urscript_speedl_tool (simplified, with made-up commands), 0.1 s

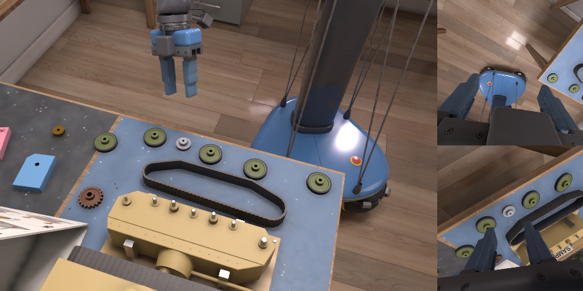R -59 571 588, 9 86 -50, 84 -33 -43, 43. L 473 360 329, 0 100 0, -100 0 -4, 94. Base. Camera 684, 3 79 61, 100 -4 0

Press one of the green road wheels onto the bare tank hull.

right: speedl(in_tool([-0.017, -0.014, 0.032, -0.23, -0.10, 1.16]), a=5)
right: rq_move(138)
left: speedl(in_tool([0.000, 0.000, 0.000, 0.00, 0.00, 0.00]), a=5)
left: rq_move(0)
set_base([0.000, 0.000, 0.00])
